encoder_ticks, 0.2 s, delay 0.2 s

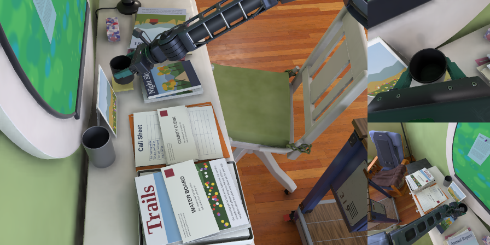R joints 61 70 53 79 -135 15 -94, 1049 -577 96, 82 -21 -53, -26 -97 -3, 75. Camera 933 286 897, -7 -59 -80, -99 12 0
2745,2843,2649,2952,511,2219,982,75

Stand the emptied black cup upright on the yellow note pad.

2743,2897,2668,2915,449,2230,982,65
